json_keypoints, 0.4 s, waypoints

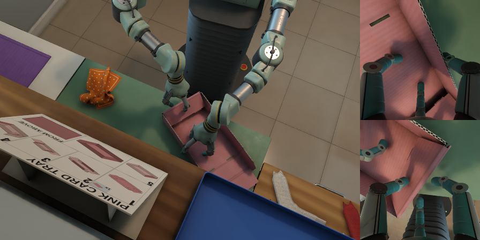R 577 -68 51, 16 19 -97, -63 -74 -25, 55, tips 0 -36 147, 31 18 146, -31 18 147. L 735 37 27, 31 -26 -92, 70 -59 40, 88, tips 0 56 147, 42 -24 146, -45 -23 146. Base. Camera 1122 55 1191, -38 -8 -92, -28 96 3
{"right": {"points": [557.7, -91.2, 167.0, 600.8, -40.5, 60.3, 553.6, -96.0, 41.4], "thumb": [0.0, -35.5, 147.0], "index": [30.6, 17.9, 146.4], "middle": [-31.2, 17.9, 146.7]}, "left": {"points": [698.5, 67.7, 137.5, 772.9, 5.3, 48.8, 697.3, 68.8, 6.0], "thumb": [0.0, 55.7, 146.8], "index": [42.5, -24.2, 146.1], "middle": [-45.2, -23.3, 146.4]}, "base": [0.0, 0.0, 0.000]}

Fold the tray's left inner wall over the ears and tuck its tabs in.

{"right": {"points": [571.8, -76.3, 157.9, 606.5, -34.1, 44.6, 558.3, -90.8, 33.7], "thumb": [0.0, -35.0, 146.6], "index": [30.6, 17.3, 146.4], "middle": [-30.8, 17.9, 146.7]}, "left": {"points": [699.2, 67.4, 126.8, 774.1, 5.3, 38.5, 699.0, 68.4, -4.6], "thumb": [0.0, 54.4, 147.0], "index": [43.3, -25.1, 146.2], "middle": [-43.6, -25.5, 147.4]}}
